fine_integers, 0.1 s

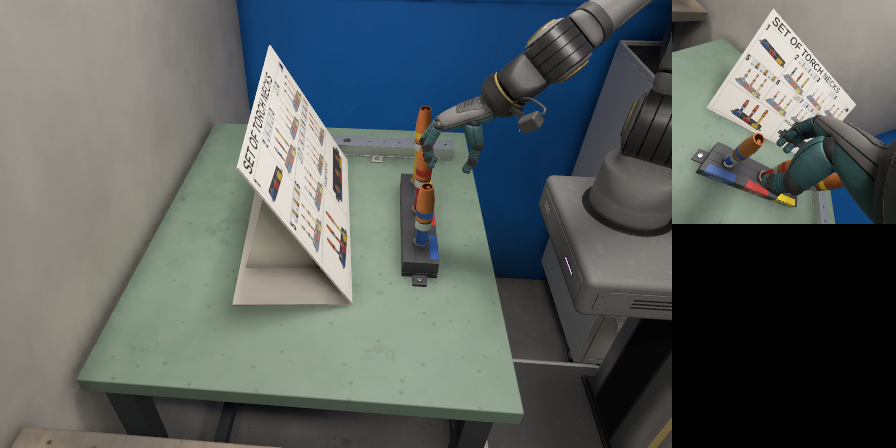R 390 69 193, 1 -1 -100, 96 -28 2, 40, tips 13 13 104, 20 66 105, 6 66 105. Base. Camera 504 746 627, 7 -76 -64, -100 -9 0
39039,6942,19328,24984,18751,72,4033,1256,1278,10448,2024,6569,10530,552,6573,10493,0,0,0

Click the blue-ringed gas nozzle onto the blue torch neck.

41363,8514,18765,22754,21662,54,4014,1264,1304,10447,2026,6563,10533,555,6592,10497,-13,-3,0
